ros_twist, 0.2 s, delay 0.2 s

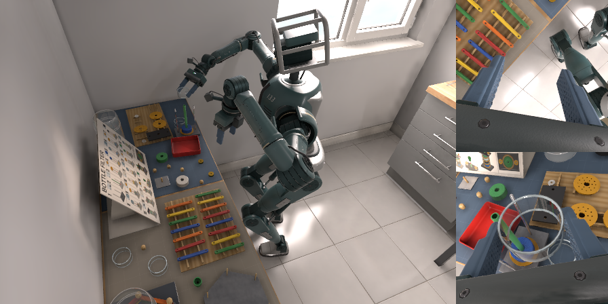R 519 -203 212, 59 62 -52, 72 -69 -1, 63. L 303 286 341, 13 -11 -99, -64 -77 0, 59. Base. Camera 307 1041 979, -1 -72 -69, -100 0 2

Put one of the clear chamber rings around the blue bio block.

right_twist: {linear: {x: -0.012, y: 0.135, z: -0.017}, angular: {x: 0.00, y: 0.00, z: 0.00}}
right_gripper: {position: 0.059}
left_twist: {linear: {x: 0.000, y: 0.000, z: 0.000}, angular: {x: 0.00, y: 0.00, z: 0.00}}
left_gripper: {position: 0.059}
cmd_vel: {linear: {x: 0.000, y: 0.000}, angular: {z: 0.00}}
